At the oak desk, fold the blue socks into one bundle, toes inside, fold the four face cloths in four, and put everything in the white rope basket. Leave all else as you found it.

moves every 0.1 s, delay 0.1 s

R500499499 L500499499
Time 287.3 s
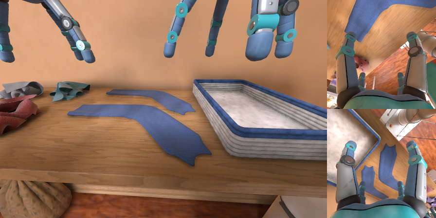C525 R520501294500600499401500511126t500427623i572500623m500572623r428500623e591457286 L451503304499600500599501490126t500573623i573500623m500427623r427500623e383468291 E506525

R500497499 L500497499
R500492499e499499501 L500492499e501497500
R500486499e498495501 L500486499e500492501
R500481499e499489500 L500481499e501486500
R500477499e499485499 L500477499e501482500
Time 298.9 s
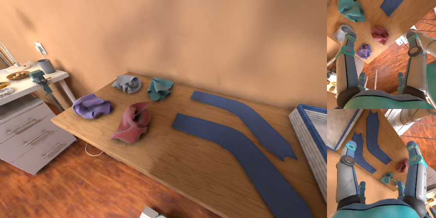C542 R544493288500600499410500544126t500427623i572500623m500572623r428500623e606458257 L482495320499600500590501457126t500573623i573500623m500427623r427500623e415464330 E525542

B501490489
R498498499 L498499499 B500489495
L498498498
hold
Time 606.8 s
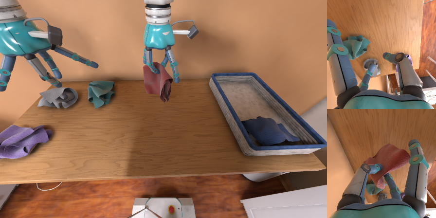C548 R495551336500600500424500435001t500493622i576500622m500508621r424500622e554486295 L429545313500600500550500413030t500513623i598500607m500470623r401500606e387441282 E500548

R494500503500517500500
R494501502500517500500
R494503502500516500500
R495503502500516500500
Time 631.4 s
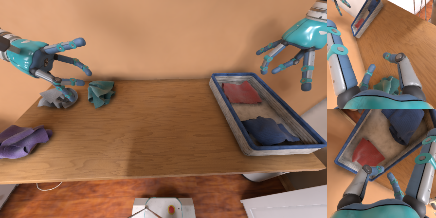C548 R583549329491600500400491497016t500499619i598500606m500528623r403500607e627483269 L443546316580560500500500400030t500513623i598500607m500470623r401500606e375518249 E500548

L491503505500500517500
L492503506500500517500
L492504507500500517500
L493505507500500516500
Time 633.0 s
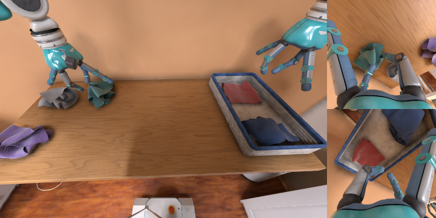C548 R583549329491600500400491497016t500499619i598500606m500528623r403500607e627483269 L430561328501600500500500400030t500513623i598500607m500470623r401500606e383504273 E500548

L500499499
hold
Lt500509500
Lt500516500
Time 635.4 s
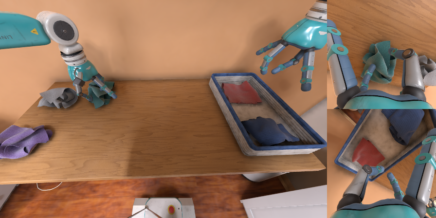C548 R583549329491600500400491497016t500499619i598500606m500528623r403500607e627483269 L430577338500600500459500409046t500529623i598500607m500470623r401500606e393507278 E500548

L500512499
L500508499
L500504499
hold
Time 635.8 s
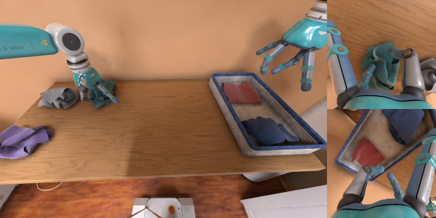C548 R583549329491600500400491497016t500499619i598500606m500528623r403500607e627483269 L431583338500600500458500409046t500529623i598500607m500470623r401500606e396509278 E500548

hold
hold
Lt500484501m500509502
Lt500481499m500511500
Lt500479497m500512499
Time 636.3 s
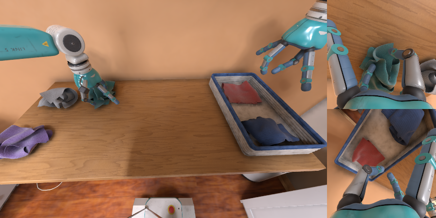C548 R583549329491600500400491497016t500499619i598500606m500528623r403500607e627483269 L431584338500600500458500409043t500527624i598500607m500471624r401500606e396509278 E500548

Lt500480493m500515497
Lm500514496
Lt500491496m500514496
Lm500514495
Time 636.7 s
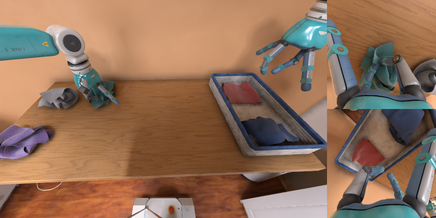C548 R583549329491600500400491497016t500499619i598500606m500528623r403500607e627483269 L431584338500600500458500409002t500502619i598500607m500486622r401500606e396509278 E500548

Lm500514494
Lm500514494
hold
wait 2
R499498499500503501500 L500494499
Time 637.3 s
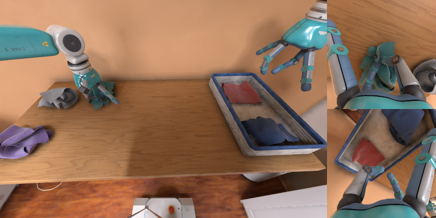C548 R583549329491600500400491497016t500499619i598500606m500528623r403500607e627483269 L431584338500600500458500409000t500503620i598500607m500490623r401500606e396509278 E500548

R498497498499505503500 L500490499500499500500
R496495497498507505500 L500485499500498500500
R496494497497509506500 L500482499500498500500
R495493496497512508500 L501479498500498500500
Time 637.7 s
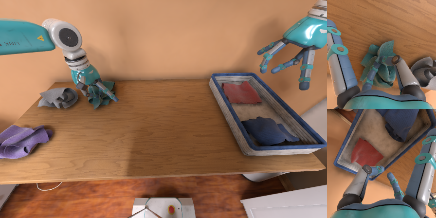C548 R581548328486599499401486506016t500499619i598500606m500528623r403500607e627483269 L431579338500600500460500408000t500503620i598500607m500490623r401500606e395508278 E500548

R494493496497513509500 L501477498500497500500e494495500
R493493495496513509500 L502476497500497500500
R493493496496514508500 L501476497500497500500
R493494496497514509500 L501475497500497500500
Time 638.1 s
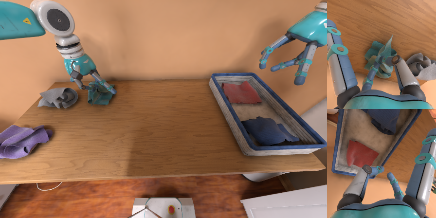C548 R578545327473596497407475526016t500499619i598500606m500528623r403500607e629484267 L431570337500600500464500407000t500503620i598500607m500490623r401500606e392505278 E500548

R493494495497513509500 L503476497500497500500
R493494495496513509500e505500493 L503476497500497500500
R492494496496513509500e504499495 L503476496499496500500
R492494496494512509500 L503477496499495500500
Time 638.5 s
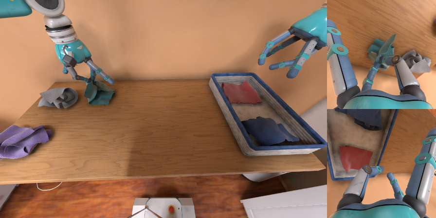C548 R575543326460592499418465546016t500499619i598500606m500528623r403500607e631485264 L432560336500600500468500405000t500503621i598500607m500490623r401500606e389501279 E500548

R492494496492510510500 L505477495500495500500
R492495496492509511500 L507476495500494500500
R492495495492509511500 L509476494500494500500
R492495496491509511500 L510477493500494500500e502497503
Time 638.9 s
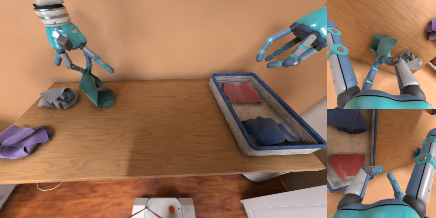C548 R571541324446584497433460562016t500499619i598500606m500528623r403500607e632486262 L435550335500600500477500403000t500503621i598500607m500490623r401500606e388498280 E500548

R492494496491509511500 L511478492500494500500
R492494496492509510500 L513477492500494500500
R492495495492509510500 L514476491500494500500
R491496495492509511500 L516477491500494500500e504489507
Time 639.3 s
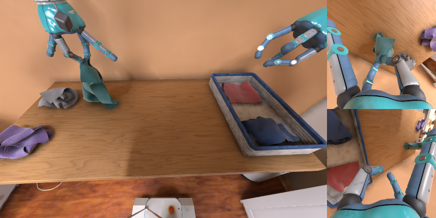C548 R567539323433574495449459576016t500499619i598500606m500528623r403500607e632489260 L440540332500600500486500401000t500503621i598500607m500490623r401500606e389496281 E500548

R490496495491510511500 L516477491499494500500e504484509
R490495496491509511500 L516477491499494500500e503478510
R489496496492509511500 L517478490500493500500e503479509
R489497495492509510500 L517477490500493500500e504478509
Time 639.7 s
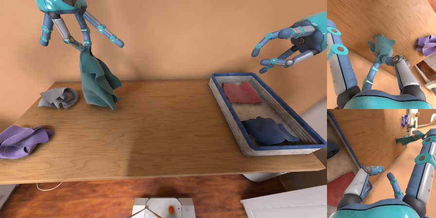C548 R562537321421561496467463587016t500499619i598500606m500528623r403500607e632492258 L447531328500600500495500400000t500503621i598500607m500490623r401500606e390489285 E500548

R488497494491509510500 L517477490500494500500e506479509
R487497495491507511500 L518477490500494500500e507482508
R486498495491505512500 L518478490499493500500e508480508
R485499495491504513500 L519478491499492500500e510482508
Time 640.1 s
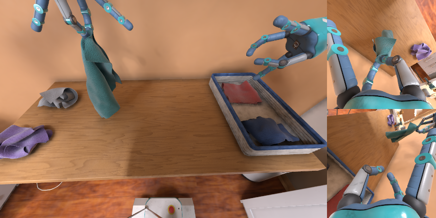C548 R556536319412548499483472594016t500499619i598500606m500528623r403500607e632497255 L455521324500600500505500400000t500503621i598500607m500490623r401500606e393480289 E500548

R484498496492503513500 L520477491500491500500e512482508
R482498495491503513500 L522477489500491500500e513479508
R481498494491503513500 L523478489500492500500e515480508
R480499495491502513500 L524478489500492500500e517477508
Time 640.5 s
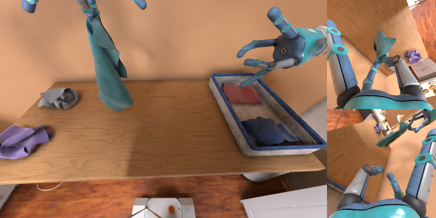C548 R549536318404529498493483598016t500499619i598500606m500528623r403500607e629504254 L464512320500600500518500402000t500503621i598500607m500490623r401500606e398471292 E500548

R479499495491502513500 L525478489500492500500e519476507
R480499495492502512500 L523480490500493500500
R483499495493502510500e485523493 L520483491500494500500
R486499496495502508500 L516486493500495500500
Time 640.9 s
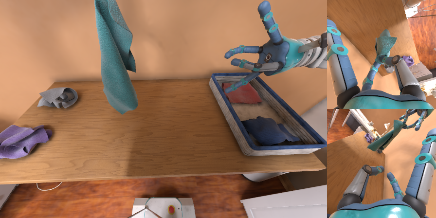C548 R540535316401511499498495600016t500499619i598500606m500528623r403500607e624512253 L475503316499600500529500404000t500503621i598500607m500490623r401500606e406462295 E500548

R490499497496501506500 L512490495500496499500
R494498498 L506494497
L502497498500499500500
R500499499 L500498499
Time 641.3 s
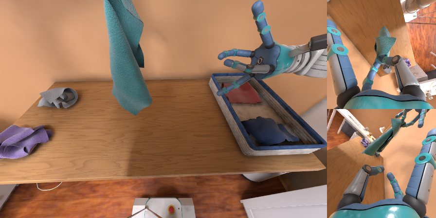C548 R536535315400503500500500600016t500499619i598500606m500528623r403500607e619519251 L479500315500600500534500406000t500503621i598500607m500490623r401500606e410460297 E500548

hold
hold
hold
hold
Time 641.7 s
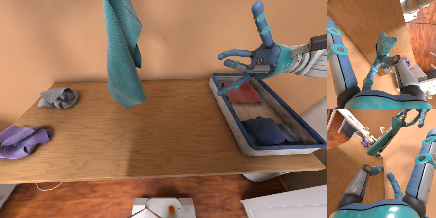C548 R536535315400504500499500600016t500499619i598500606m500528623r403500607e620518251 L479500315500600500535500406000t500503621i598500607m500490623r401500606e411460297 E500548

hold
Rt500481503m500495500
hold
Rt500480503
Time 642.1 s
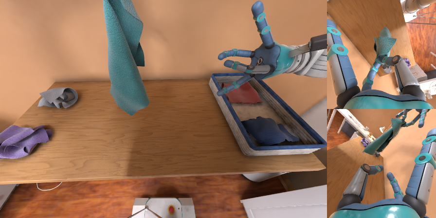C548 R536535315400504500499500600022t500491621i598500606m500527623r403500607e620518251 L479500315500600500534500406000t500503621i598500607m500490623r401500606e411460297 E500548

hold
Rt500495501
hold
hold
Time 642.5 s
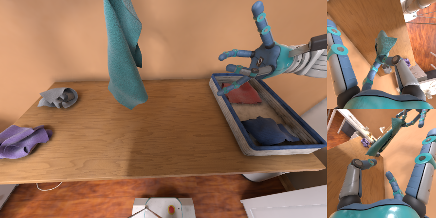C548 R536535315400504500499500600033t500477623i598500606m500523623r403500607e620518251 L479500315500600500534500406000t500503621i598500607m500490623r401500606e411460297 E500548

hold
hold
hold
hold
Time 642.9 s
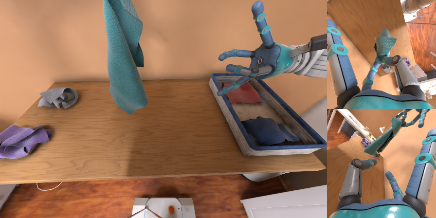C548 R536535315400504500499500600033t500477623i598500606m500523623r403500607e620518251 L479500315500600500534500406000t500503621i598500607m500490623r401500606e411460297 E500548

hold
hold
hold
hold
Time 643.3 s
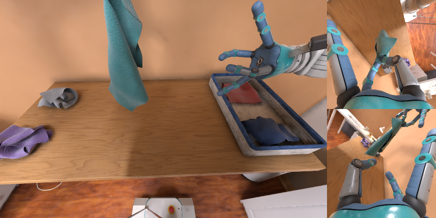C548 R536535315400504499499500600033t500477623i598500606m500523623r403500607e620518251 L479500315500600500534500406000t500503621i598500607m500490623r401500606e411460297 E500548

hold
hold
hold
hold
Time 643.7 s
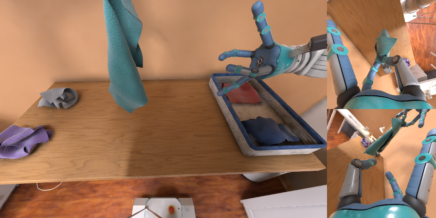C548 R536535315400504499499500600033t500477623i598500606m500523623r403500607e620518251 L479500315500600500534500406000t500503621i598500607m500490623r401500606e411460297 E500548

hold
R495499499500501500500
R489498499500502499500
R483498498500503499500
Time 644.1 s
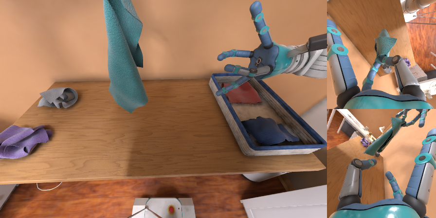C548 R535535315400504500500500600033t500477623i598500606m500523623r403500607e619519251 L479500315500600500534500406000t500503621i598500607m500490623r401500606e411460297 E500548

R480497499500504498500
R475498499500505498500
R472498499500505498500
R471498499500505497500
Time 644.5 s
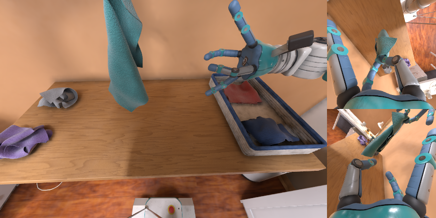C548 R525535315400507507507500600033t500477623i598500606m500523623r403500607e618520252 L479500315500600500534500406000t500503621i598500607m500490623r401500606e411460297 E500548

R471497499500506497500e495498509
R471497499500506498500
R472498499500505498500
R471498500500505497500
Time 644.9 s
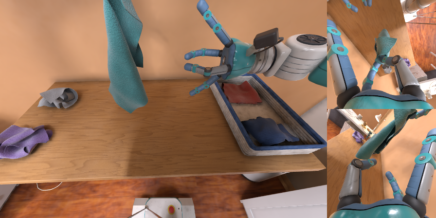C548 R512534315402510515515500599033t500477623i598500606m500523623r403500607e615520255 L479500315500600500534500406000t500503621i598500607m500490623r401500606e411460297 E500548

R471499501499505497500
R471499501499505497500
R472499502500505497500
R472498503500504498500
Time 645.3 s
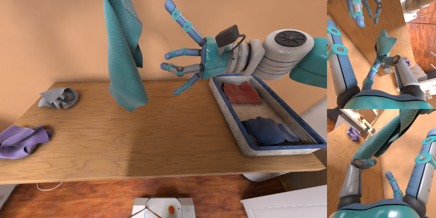C548 R498535317404516523523500597033t500477623i598500606m500523623r403500607e609516265 L479500315500600500534500406000t500503621i598500607m500490623r401500606e411460297 E500548

R472499504500503499500
R475500504
R479501504
R484501503500500499500
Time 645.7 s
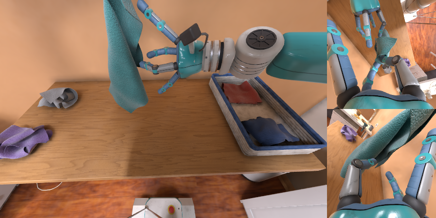C548 R488535319405516525526499597033t500477623i598500606m500523623r403500607e604514272 L479500315500600500534500406000t500503621i598500607m500490623r401500606e411460297 E500548

R488501502
R494499501
hold
R500498499
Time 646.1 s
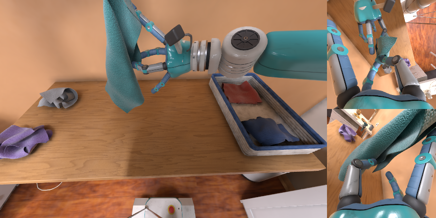C548 R484536320405517526526499597033t500477623i598500606m500523623r403500607e599513276 L479500315500600500534500406000t500503621i598500607m500490623r401500606e411460297 E500548

hold
hold
hold
hold
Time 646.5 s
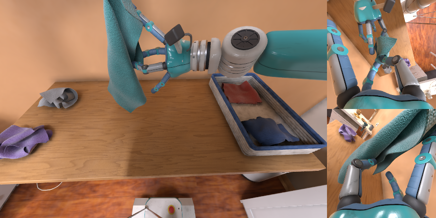C548 R484536320405517526526499597033t500477623i598500606m500523623r403500607e599512276 L479500315500600500534500406000t500503621i598500607m500490623r401500606e411460297 E500548

hold
hold
hold
hold
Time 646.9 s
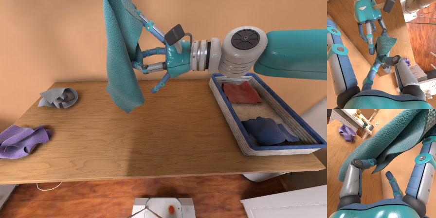C548 R484536320405517526526499597033t500477623i598500606m500523623r403500607e599512276 L479500315500600500534500406000t500503621i598500607m500490623r401500606e411460297 E500548

hold
hold
hold
hold
